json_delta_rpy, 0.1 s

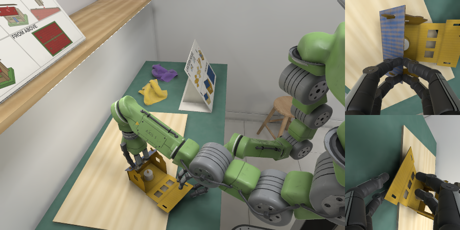R 433 22 59, 69 41 -59, 61 11 79, 48, tips 18 -32 147, 18 32 147, -18 32 147, -18 -32 146. L 622 1 133, -1 1 -100, -87 49 1, 0, tips 18 5 146, 18 -7 146, -18 -6 146, -18 7 147. Base. Camera 330 525 816, 21 -76 -62, -97 -22 -5

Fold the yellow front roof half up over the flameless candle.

{"right": {"position": {"x": 2.8, "y": -2.4, "z": 7.4}, "rotation": {"roll": 2.4, "pitch": 0.2, "yaw": -1.5}}}
